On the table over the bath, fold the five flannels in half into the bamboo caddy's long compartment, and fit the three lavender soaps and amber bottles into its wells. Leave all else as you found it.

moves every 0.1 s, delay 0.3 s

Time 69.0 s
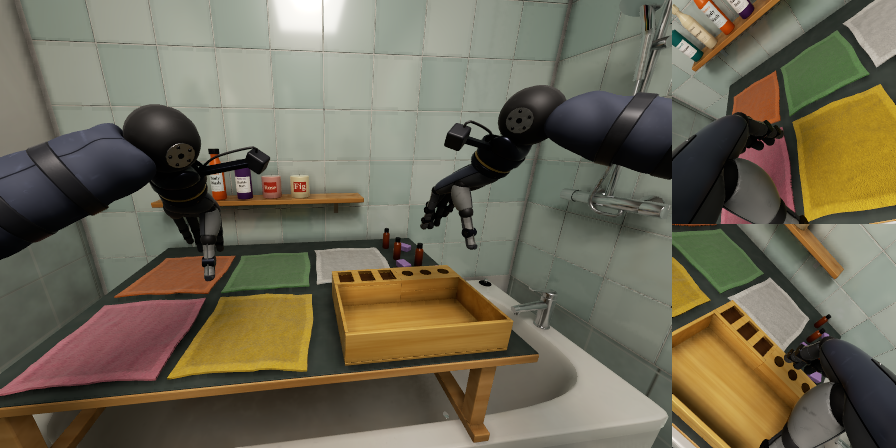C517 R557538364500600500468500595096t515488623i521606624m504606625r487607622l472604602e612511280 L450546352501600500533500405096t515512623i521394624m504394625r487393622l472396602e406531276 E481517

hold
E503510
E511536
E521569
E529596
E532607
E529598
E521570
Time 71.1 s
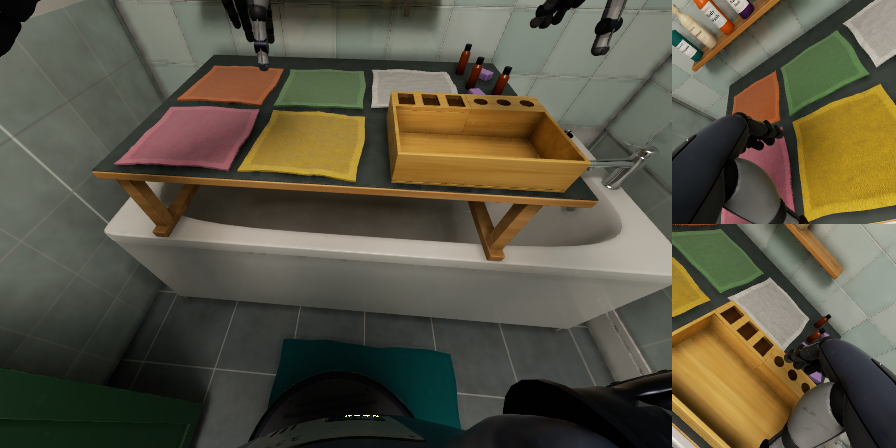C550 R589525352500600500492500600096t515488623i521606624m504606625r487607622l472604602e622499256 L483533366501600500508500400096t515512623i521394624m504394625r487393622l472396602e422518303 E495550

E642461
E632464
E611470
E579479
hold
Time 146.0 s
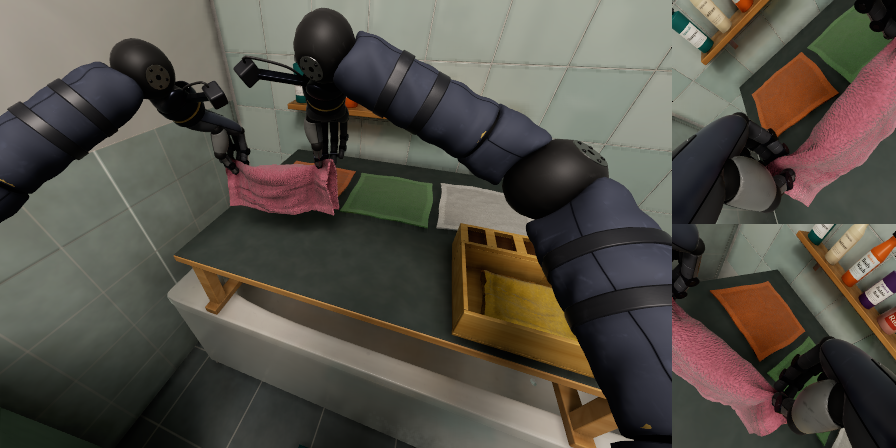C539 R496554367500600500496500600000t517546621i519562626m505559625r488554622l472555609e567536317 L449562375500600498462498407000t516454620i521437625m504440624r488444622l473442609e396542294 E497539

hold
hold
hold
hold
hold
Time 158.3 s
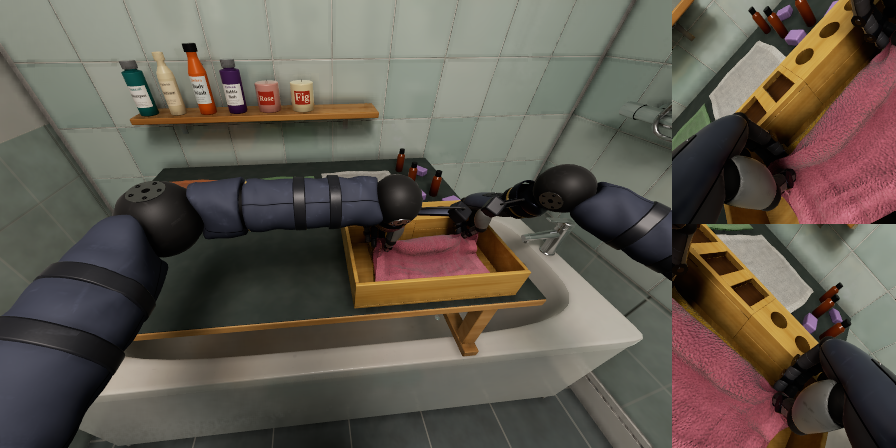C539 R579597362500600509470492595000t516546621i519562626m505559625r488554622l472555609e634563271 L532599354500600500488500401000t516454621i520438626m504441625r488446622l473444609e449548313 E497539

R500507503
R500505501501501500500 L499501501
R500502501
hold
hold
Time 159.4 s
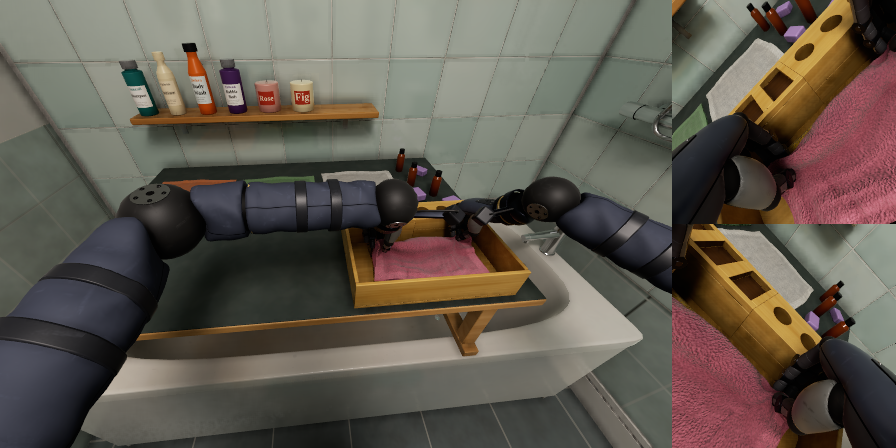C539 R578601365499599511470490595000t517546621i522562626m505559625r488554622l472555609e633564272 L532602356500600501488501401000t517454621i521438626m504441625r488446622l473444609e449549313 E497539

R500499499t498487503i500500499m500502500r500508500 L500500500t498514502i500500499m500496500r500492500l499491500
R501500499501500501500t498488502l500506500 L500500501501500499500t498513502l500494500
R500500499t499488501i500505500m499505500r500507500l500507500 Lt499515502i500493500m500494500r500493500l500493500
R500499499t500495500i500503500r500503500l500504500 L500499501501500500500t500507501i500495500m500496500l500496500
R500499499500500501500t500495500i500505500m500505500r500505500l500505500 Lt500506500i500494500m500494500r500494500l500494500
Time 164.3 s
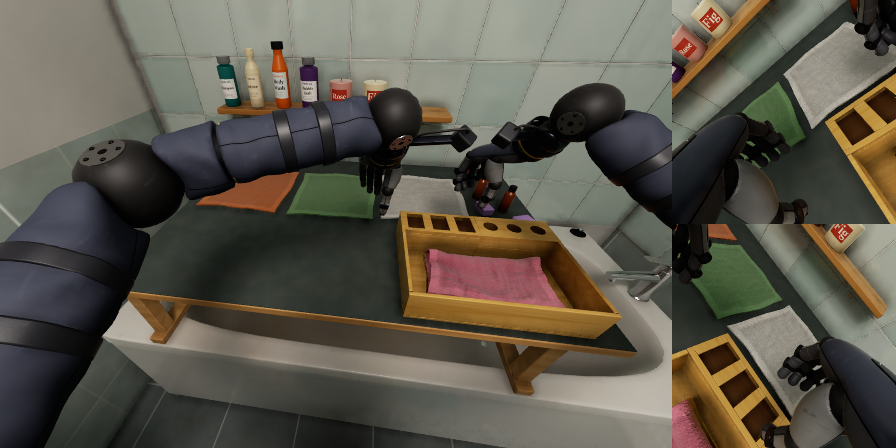C539 R576571366499600504470496595051t515514624i521580625m504580626r487581622l472583610e628557282 L528572362500600503488503401052t515486624i521420625m504419625r487419622l472417609e448534311 E497539

B500500580
B500500581
B500500581
B500500579
B500500577
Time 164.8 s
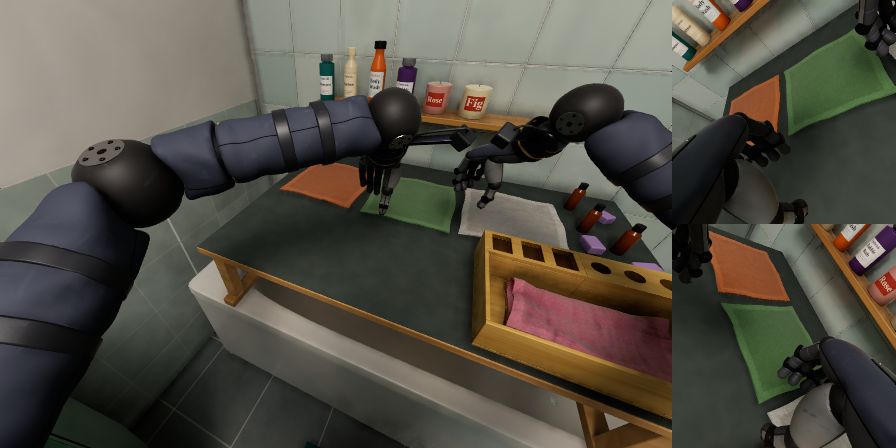C539 R576572366499600504470496595051t515514624i521580625m504580626r487581622l472583610e628557283 L528572362500600503488503401052t515486624i521420625m504419625r487419622l472417609e448534311 E497539

B500500574
B500500570
B500500564
B500500558
B500500552
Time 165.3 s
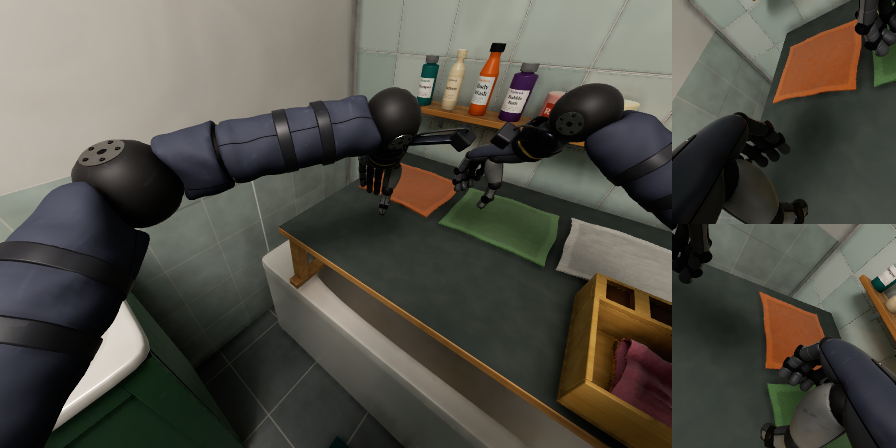C539 R576572366499600504470496595051t515514624i521580625m504580626r487581622l472583610e628557283 L528572362500600503488503401052t515486624i521420625m504419625r487419622l472417609e448534311 E497539

L501500499 B500500544
B500500536
R501500499 B500500528
R502500499 B500500519
L501499500 B500500510
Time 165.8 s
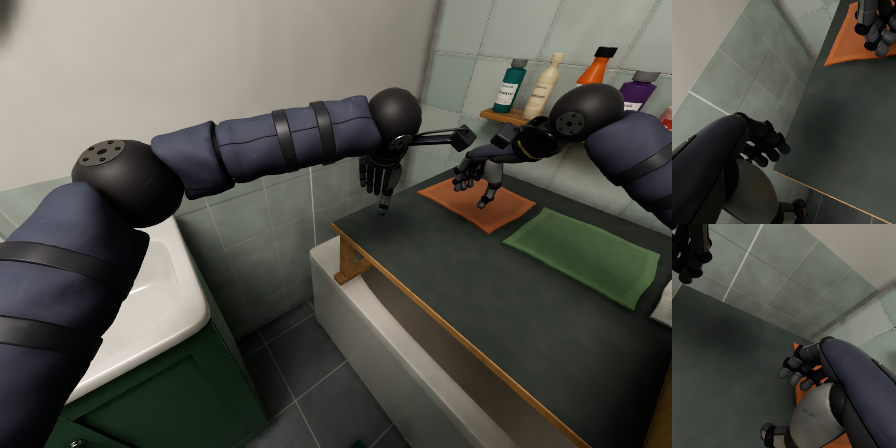C539 R576572366499600504470496595051t515514624i521580625m504580626r487581622l472583610e628557283 L528572361500600503488503401052t515486624i521420625m504419625r487419622l472417609e449534311 E497539

L502499499 B503500503
R501500499 B513500500
B526500499
L499502504500500500500 B539500499
L499503505 B549500499
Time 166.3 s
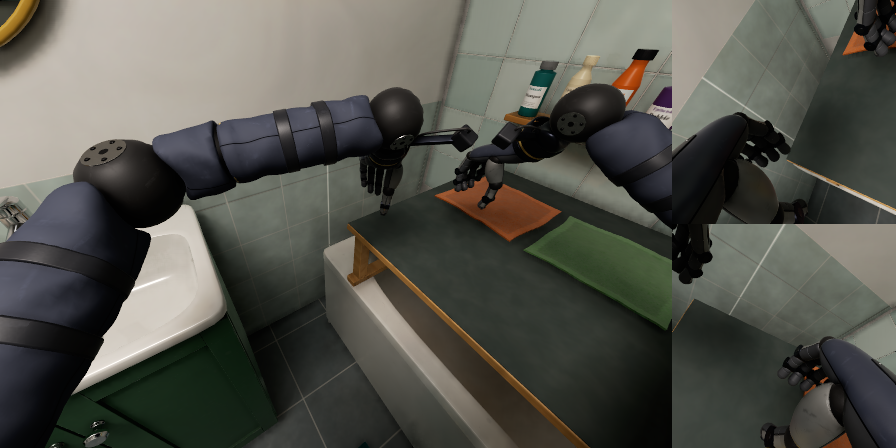C538 R576571366499600504470496595051t515514624i521580625m504580626r487581622l472583610e628557284 L529571362500600504488503401052t515486624i521420625m504419625r487419622l472417609e449534312 E497539

B557500500
R500500501 B560500500
B561500500
B558500500
B552500500
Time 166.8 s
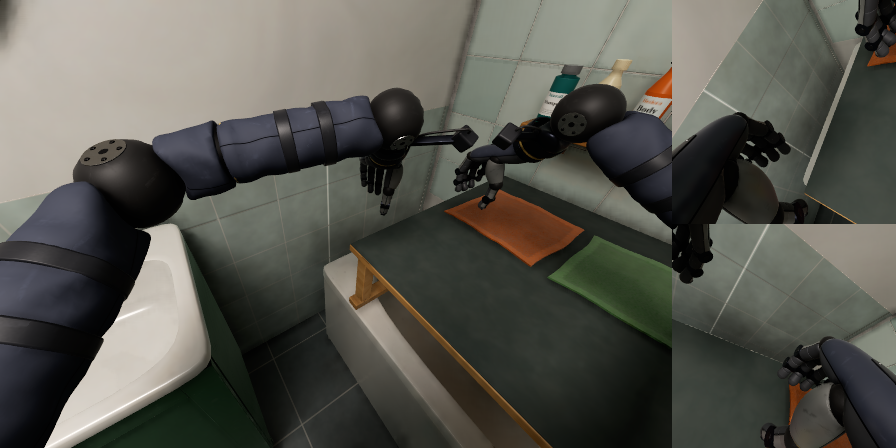C539 R576572366499600504470496595051t515514624i521580625m504580626r487581622l472583610e628557282 L529572361500600504488504401052t515486624i521420625m504419625r487419622l472417609e449534311 E497539

B543500500
B531500500
B518500500
B506500497
B500500485
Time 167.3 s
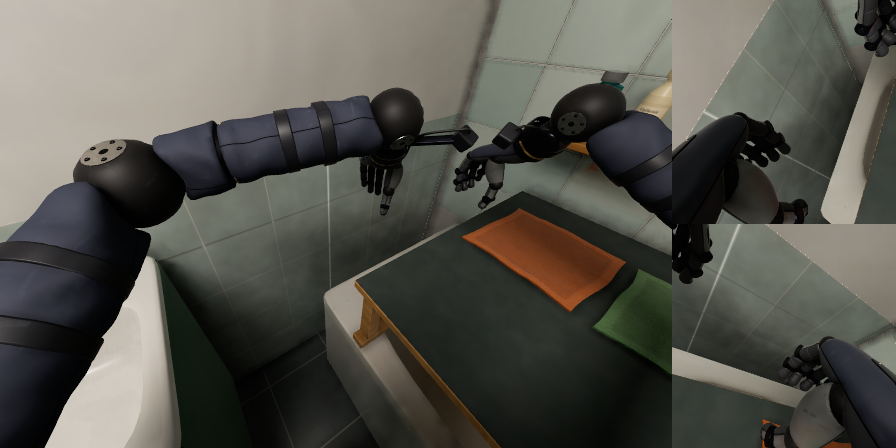C539 R576572365499600503470497595051t515514624i521580625m504580626r487581622l472583610e628557281 L529572361500600503488503401052t515486624i521420625m504419625r487419622l472417609e449534310 E497539

B499500469
R503500499 L502500499 B500500459
B500500464
B500500481
R496499500 L497499500
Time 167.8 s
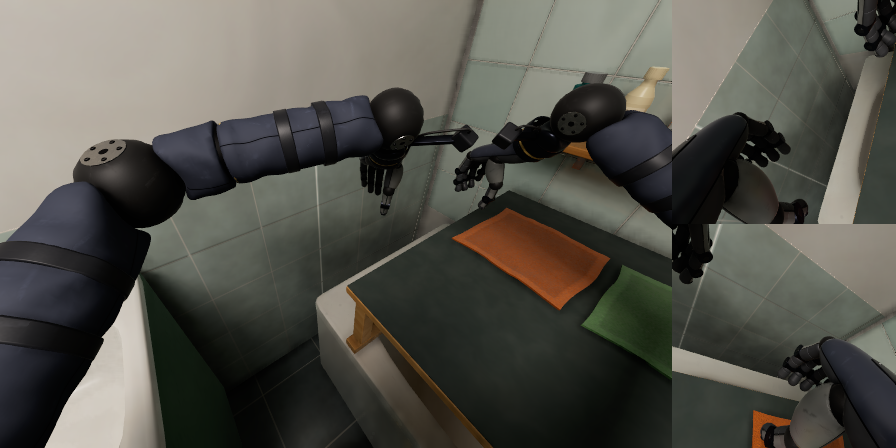C539 R576571366499600504470496595051t515514624i521580625m504580626r487581622l472583610e628557282 L529572361500600504488504401052t515486624i521420625m504419625r487419622l472417609e449534311 E497539

R495499500500500499500 B500500500
B500500498
B500500495
B500500493
B500500492
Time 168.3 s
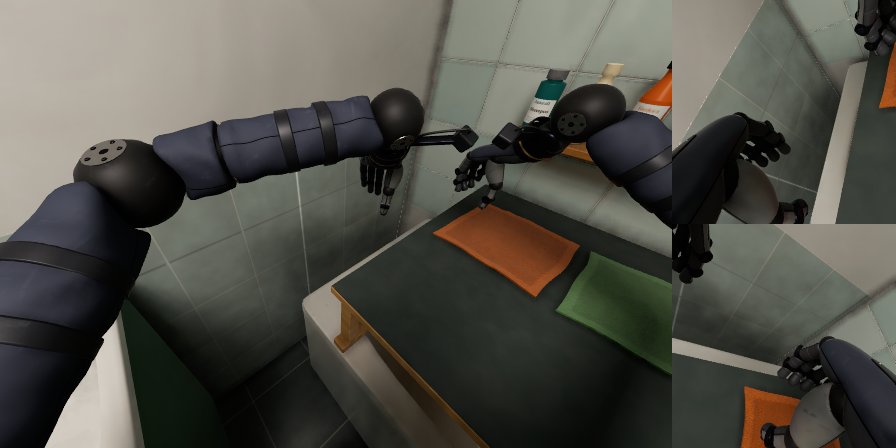C539 R576572366500600504470496595051t515514624i521580625m504580626r487581622l472583610e629557282 L529572361500600503488503401052t515486624i521420625m504419625r487419622l472417609e449534311 E497539

R499499500 B500500491
B500500489
L500500500 B500500488
B500500487
B500500486
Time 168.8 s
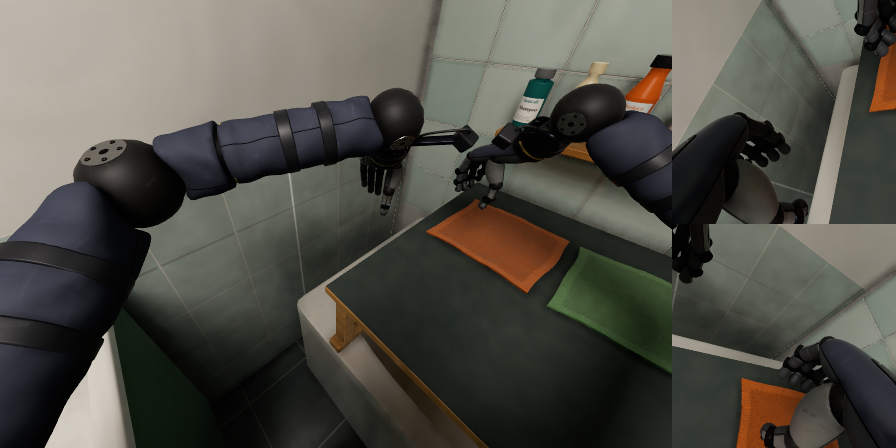C539 R576571366500600504470496595051t515514624i521580625m504580626r487581622l472583610e628557282 L529572361500600503488503401052t515486624i521420625m504419625r487419622l472417609e449534311 E497539

B500500485
B500500485
B500500484
B500500484
B500500483
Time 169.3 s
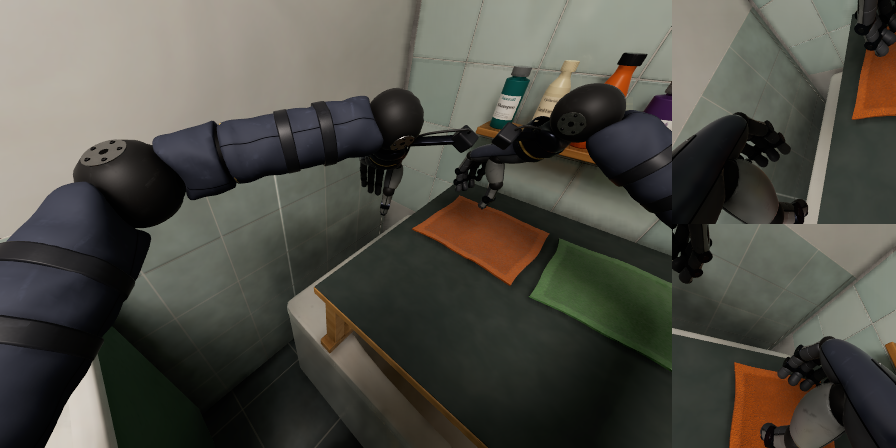C539 R576571366500600504470496595051t515514624i521580625m504580626r487581622l472583610e628557282 L529572361500600503488503401052t515486624i521420625m504419625r487419622l472417609e449534311 E497539

B500500483
B500500482
B500500483
B500500483
B500500483
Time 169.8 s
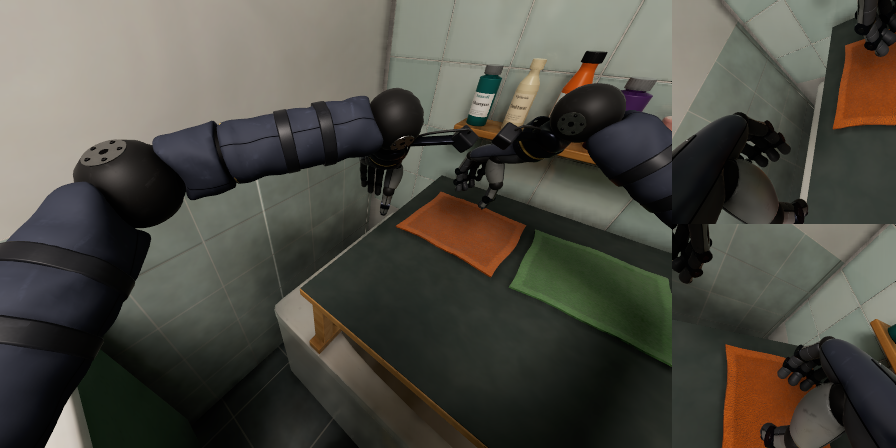C539 R576572366500600504470496595051t515514624i521580625m504580626r487581622l472583610e628557283 L529572361500600503488503401052t515486624i521420625m504419625r487419622l472417609e448534311 E497539

B500500483
B500500484
B500500484
B500500485
B500500486
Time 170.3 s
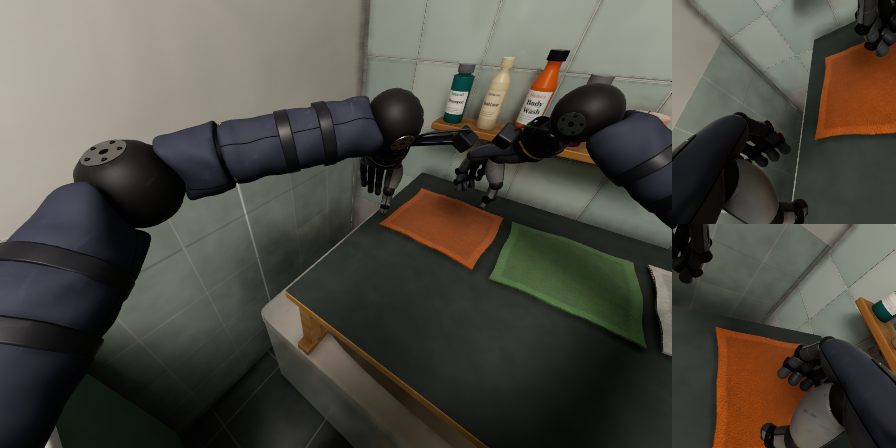C539 R576572366499600504470496595051t515514624i521580625m504580626r487581622l472583610e628557282 L529572361500600504488503401052t515486624i521420625m504419625r487419622l472417609e449534311 E497539

B500500488
B500500488
B500500489
B500500491
B500500492
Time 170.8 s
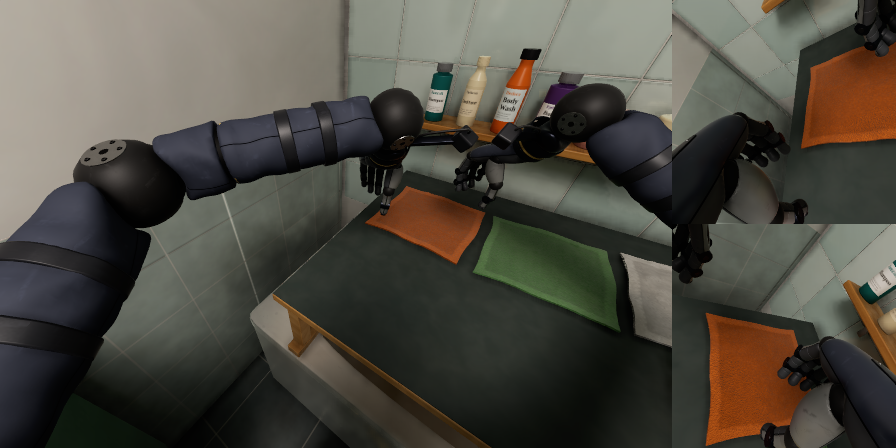C539 R576572366499600504470496595051t515514624i521580625m504580626r487581622l472583610e628557282 L529572361500600504488503401052t515486624i521420625m504419625r487419622l472417609e449534311 E497539

B500500493
B500500495
B500500497
hold
hold
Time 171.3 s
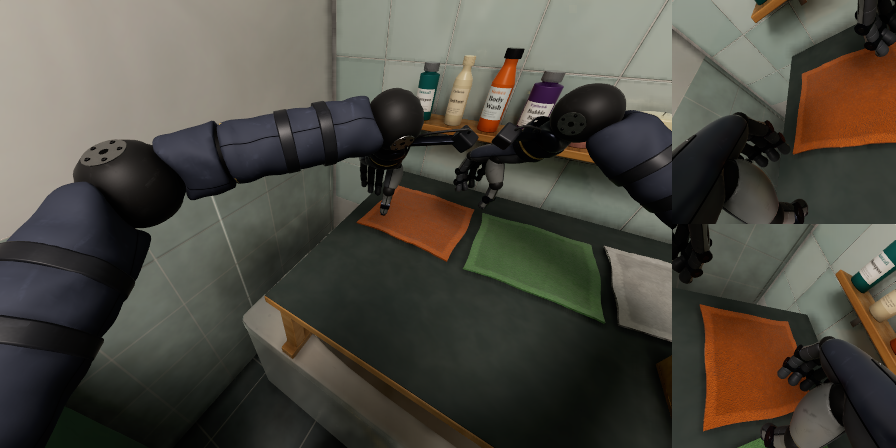C539 R576572366499600504470496595051t515514624i521580625m504580626r487581622l472583610e628557282 L529572361500600504488503401052t515486624i521420625m504419625r487419622l472417609e449534311 E497539

hold
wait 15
E503505
E518524
E542554
E564583
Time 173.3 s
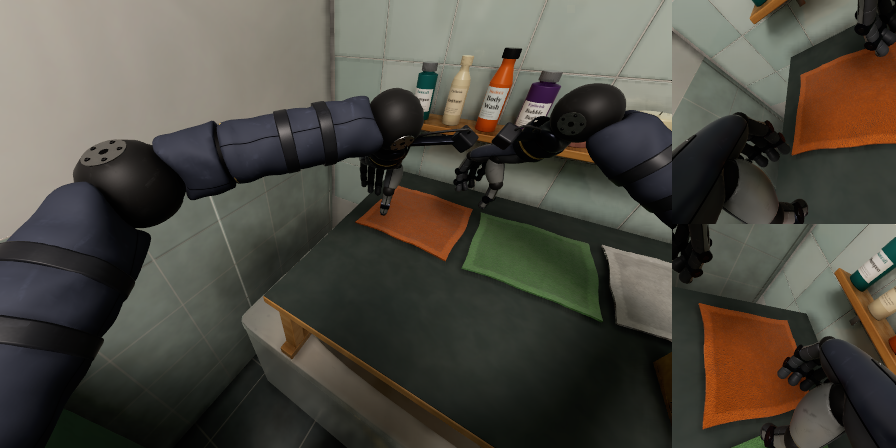C539 R576571366500600504470496595051t515514624i521580625m504580626r487581622l472583610e628557282 L529572361500600504488503401052t515486624i521420625m504419625r487419622l472417609e449534311 E497539

E575597
E570590
E550564
hold
hold
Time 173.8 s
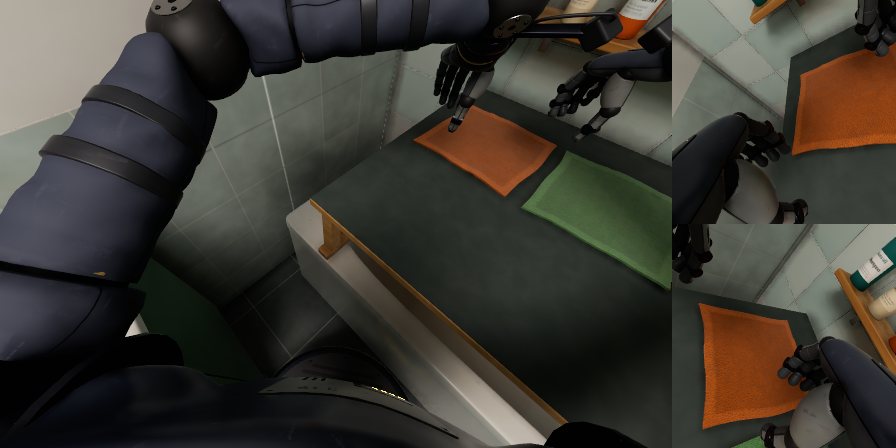C562 R614564343501600504500496600051t515514624i521580625m504580626r487581622l472583610e639549248 L568564353501600503459503409052t515486624i521420625m504419625r487419622l472417609e476527329 E515562

hold
hold
hold
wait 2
E491487
E472461
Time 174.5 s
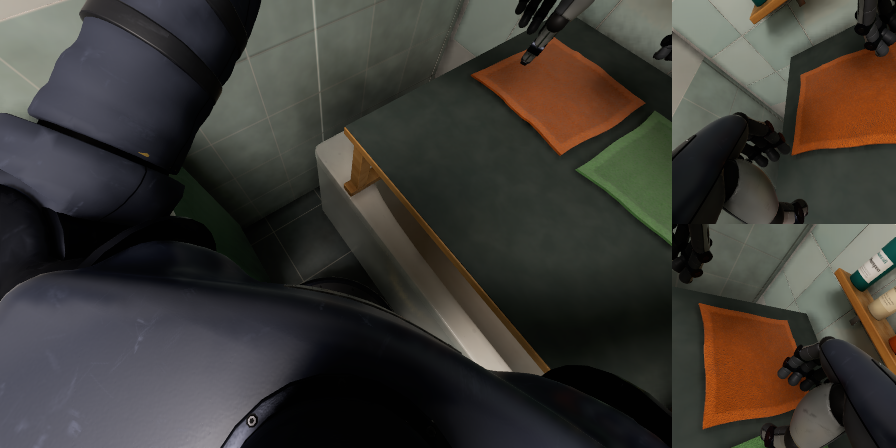C568 R624562335501600504510496599051t515514624i521580625m504580626r487581622l472583610e639548238 L579562349501600503450503413052t515486624i521420625m504419625r487419622l472417609e485525334 E520569

E450430
E435408
E434406
E448426
hold
hold
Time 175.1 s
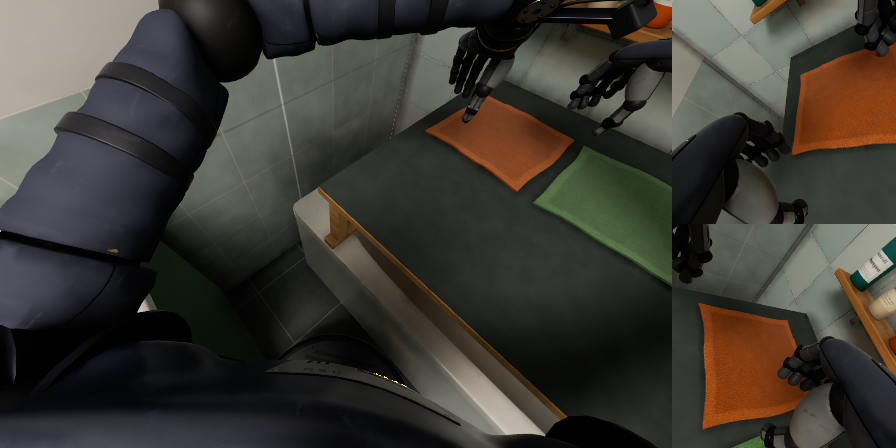C551 R601567352500600504489496599051t515514624i521580625m504580626r487581622l472583610e636552261 L554567357500600503469503405052t515486624i521420625m504419625r487419622l472417609e465530323 E508552

hold
hold
hold
hold
hold
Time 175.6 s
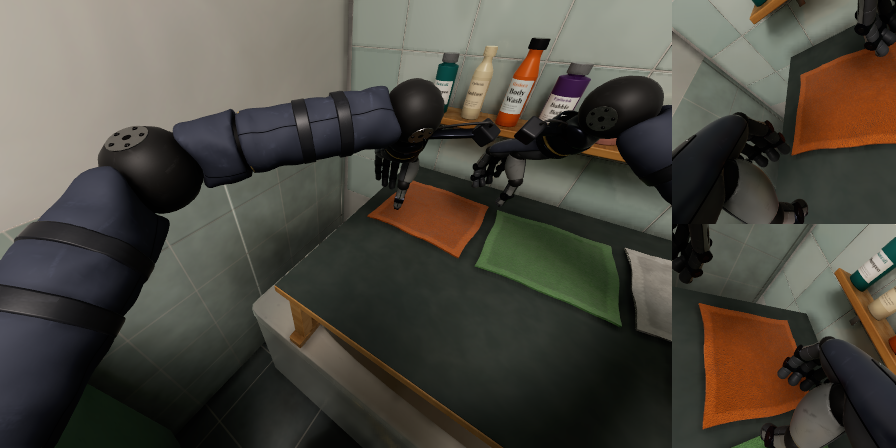C540 R583571362500600504475496597051t515514624i521580625m504580626r487581622l472583610e631556276 L535571360500600504483503401052t515486624i521420625m504419625r487419622l472417609e453534314 E500540

B497500500
B486500500
B475500500
B472500500
B481500500
hold
B500500499
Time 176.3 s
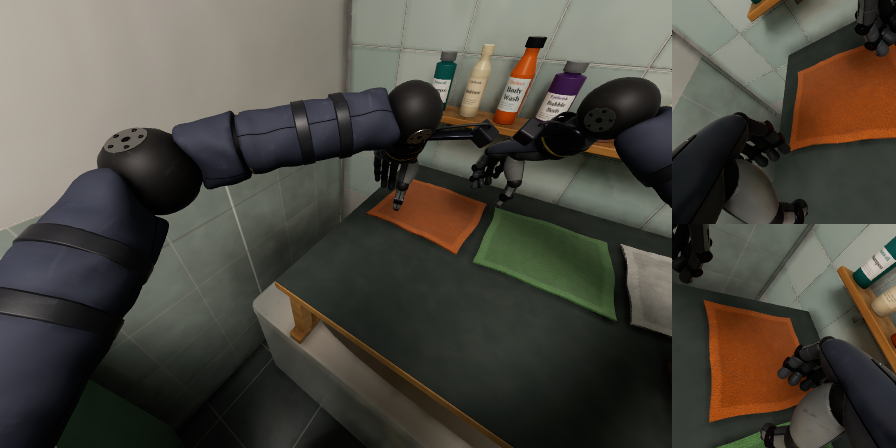C540 R583571362500600503475497597051t515514624i521580625m504580626r487581622l472583610e630556275 L535571360500600503483503401052t515486624i521420625m504419625r487419622l472417609e453534312 E500540

B501500497
B500500494
B500500491
B500500490
B500500489
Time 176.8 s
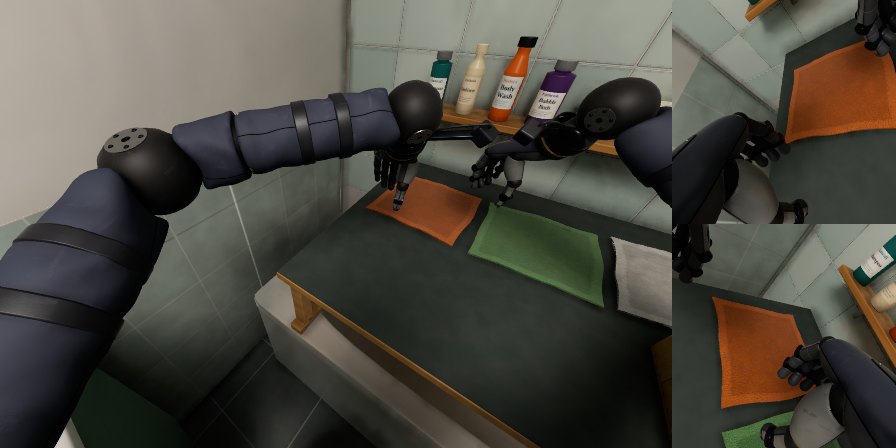C540 R583571362500600503475497597051t515514624i521580625m504580626r487581622l472583610e631556275 L535572360500600503483503401052t515486624i521420625m504419625r487419622l472417609e453534313 E500540

B500500488
B500500486
B500500485
B500500485
B500500484
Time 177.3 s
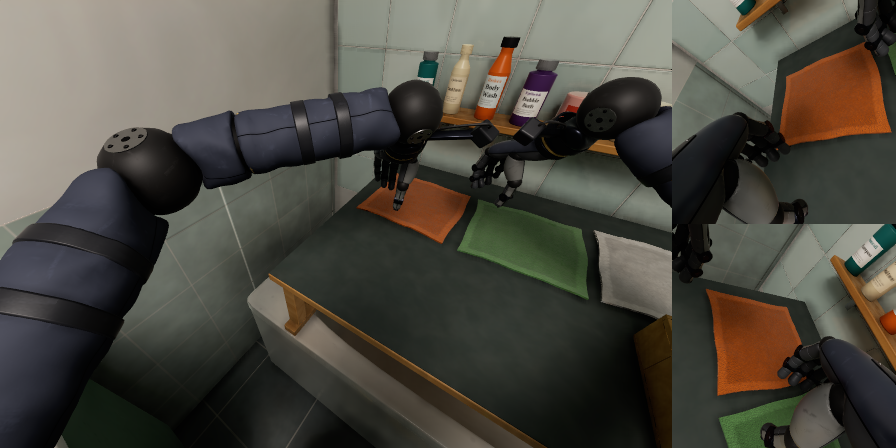C540 R583571362500600504475496597051t515514624i521580625m504580626r487581622l472583610e631556276 L535571360500600503483503401052t515486624i521420625m504419625r487419622l472417609e453534313 E500540

B500500483
B500500483
B500500483
B500500483
B500500483
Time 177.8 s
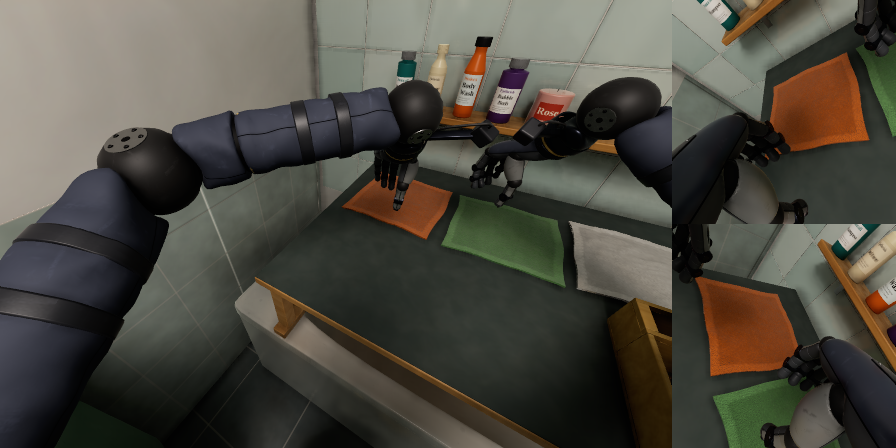C540 R583571362500600504475496597051t515514624i521580625m504580626r487581622l472583610e631556276 L535571360500600503483503401052t515486624i521420625m504419625r487419622l472417609e454534314 E500540

B500500484
B500500485
B500500486
B500500487
B500500488
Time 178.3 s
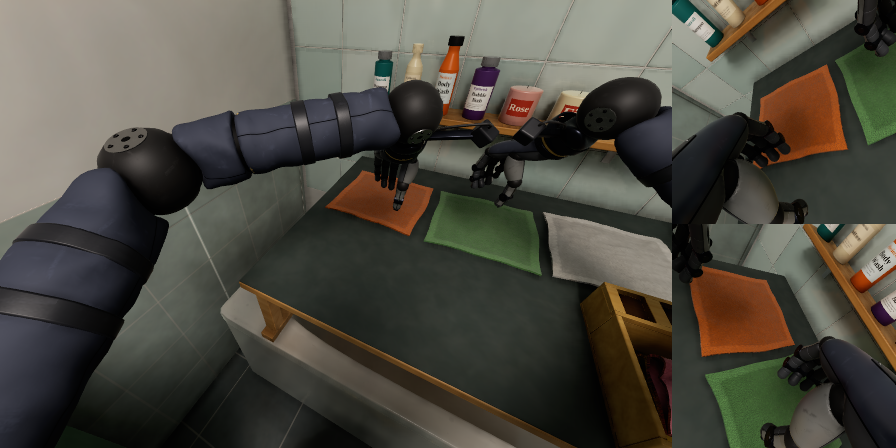C540 R583571362500600504475496597051t515514624i521580625m504580626r487581622l472583610e631556276 L535571360500600504483503401052t515486624i521420625m504419625r487419622l472417609e453534314 E500540

B500500490
B500500491
B500500493
B500500495
B500500497
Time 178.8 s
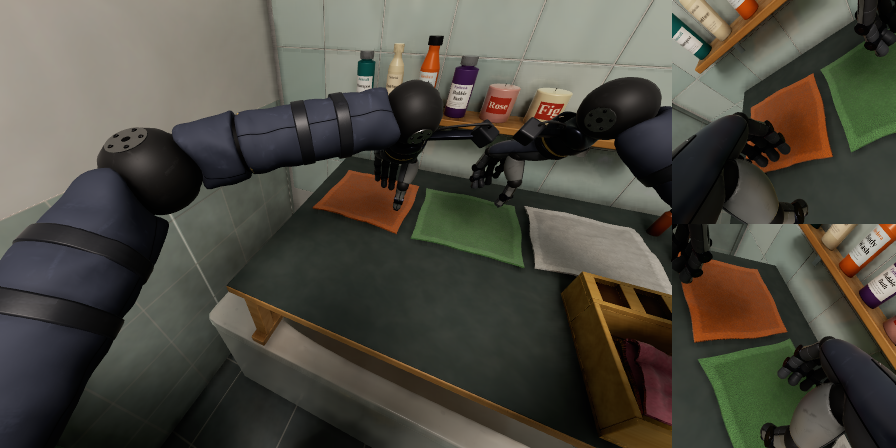C540 R583571362500600504475496597051t515514624i521580625m504580626r487581622l472583610e631556276 L535571360500600504483503401052t515486624i521420625m504419625r487419622l472417609e453534314 E500540

hold
hold
hold
hold
hold
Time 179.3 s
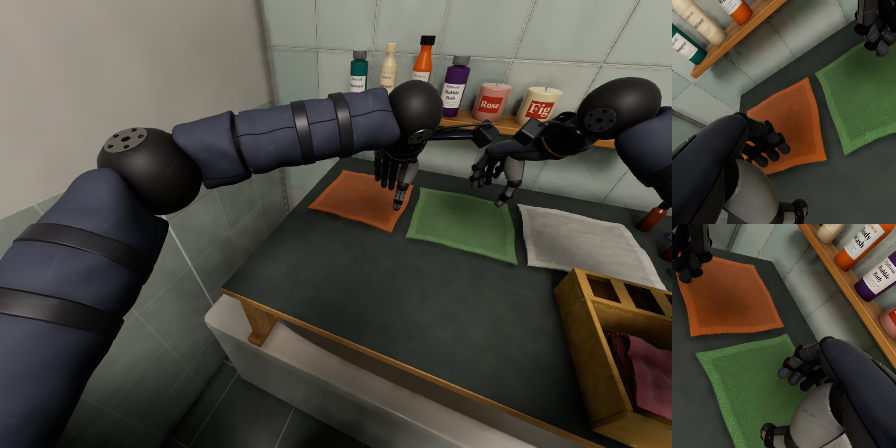C540 R583571362500600504475496597051t515514624i521580625m504580626r487581622l472583610e631556276 L535571360500600504483503401052t515486624i521420625m504419625r487419622l472417609e453534314 E500540

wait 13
B497500500
B487500500
B473500500
B459500500
B449500500
B443500500
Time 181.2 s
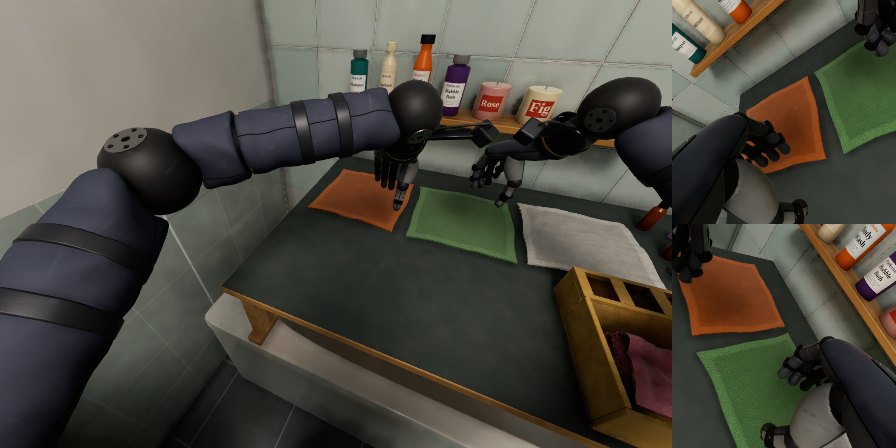C540 R583572362500600503475497597051t515514624i521580625m504580626r487581622l472583610e631556273 L535572360500600503483503401052t515486624i521420625m504419625r487419622l472417609e453534310 E500540

B443500500
B447500500
B455500500
B466500500
B481500500
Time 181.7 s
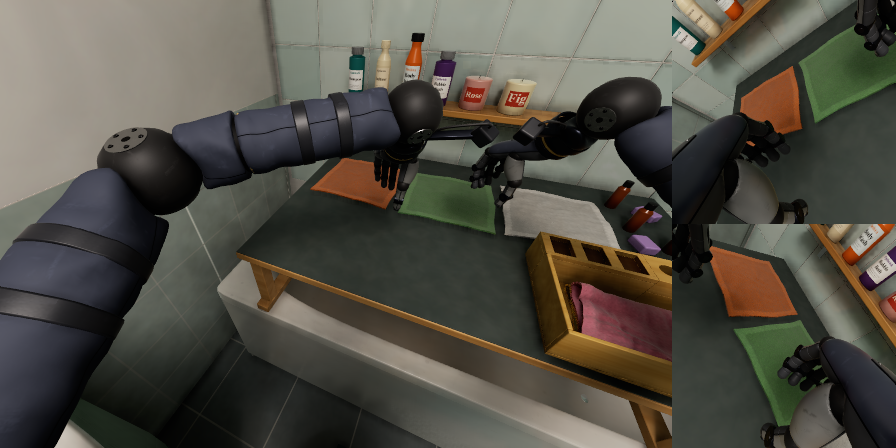C540 R583571362500600504475496597051t515514624i521580625m504580626r487581622l472583610e631556274 L535571360500600504483504401052t515486624i521420625m504419625r487419622l472417609e453534311 E500540

B494500497
B501500485
B501500467
R502499498 L502499498 B500500451
R504498496 L504498496 B500500441
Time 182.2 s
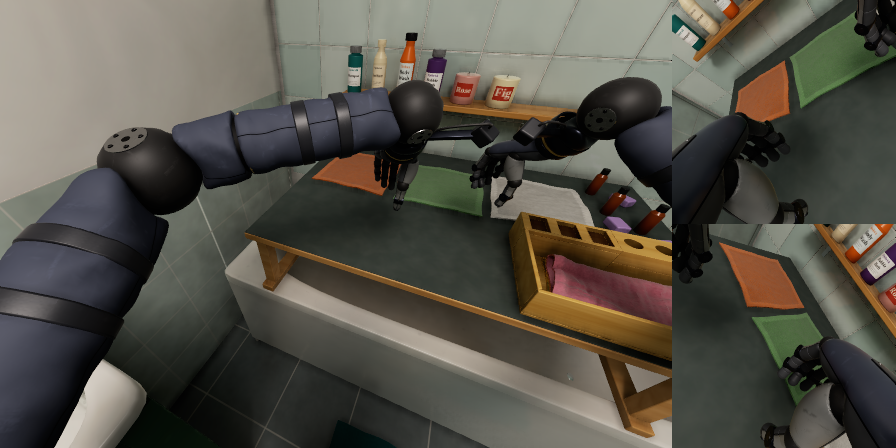C540 R583571362500600504475496597051t515514624i521580625m504580626r487581622l472583610e631556277 L535571360500600504483504401052t515486624i521420625m504419625r487419622l472417609e453534315 E500540

B500500437
B500500439
B500500447
B500500460
B500500478
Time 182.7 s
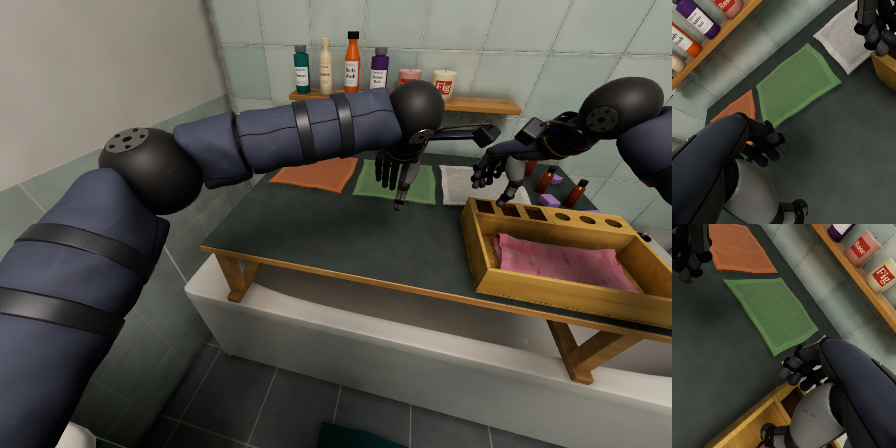C540 R583571362500600504475496597051t515514624i521580625m504580626r487581622l472583610e632556273 L536571360500600504483503401052t515486624i521420625m504419625r487419622l472417609e455534315 E500540

R497500500 L498500500
R496500501 L496500501
L497500501
hold
hold
